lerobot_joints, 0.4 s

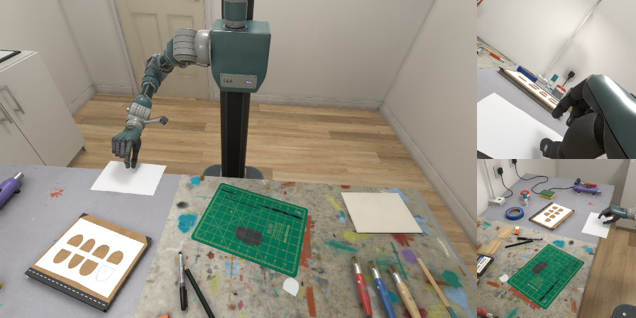R joints -54 36 28 131 14 -2 29, 379 -331 38, 71 5 -71, 71 4 71, 17, tips 15 24 125, 16 69 125, 6 44 75, -10 41 66, -22 39 59. Torso joints 568. Camera 936 44 621, -73 -1 -69, -5 100 4
{"j1.pos": -53.8, "j2.pos": 35.5, "j3.pos": 28.2, "j4.pos": 130.5, "j5.pos": 14.4, "j6.pos": -2.2, "j7.pos": 29.5, "grip.pos": 18, "thumb_x.pos": 14.9, "thumb_y.pos": 24.0, "thumb_z.pos": 124.8, "index_x.pos": 15.5, "index_y.pos": 68.8, "index_z.pos": 125.2, "middle_x.pos": 6.3, "middle_y.pos": 43.6, "middle_z.pos": 74.6, "ring_x.pos": -10.1, "ring_y.pos": 40.7, "ring_z.pos": 65.7, "little_x.pos": -21.6, "little_y.pos": 38.8, "little_z.pos": 59.4, "t1.pos": 567.5}

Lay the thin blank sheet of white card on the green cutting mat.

{"j1.pos": -56.4, "j2.pos": 17.7, "j3.pos": 26.1, "j4.pos": 125.5, "j5.pos": 11.9, "j6.pos": 19.5, "j7.pos": 25.9, "grip.pos": 18, "thumb_x.pos": 14.7, "thumb_y.pos": 23.4, "thumb_z.pos": 124.8, "index_x.pos": 15.6, "index_y.pos": 68.9, "index_z.pos": 125.2, "middle_x.pos": 6.2, "middle_y.pos": 43.5, "middle_z.pos": 74.6, "ring_x.pos": -10.1, "ring_y.pos": 40.7, "ring_z.pos": 65.7, "little_x.pos": -21.0, "little_y.pos": 38.9, "little_z.pos": 58.8, "t1.pos": 567.5}
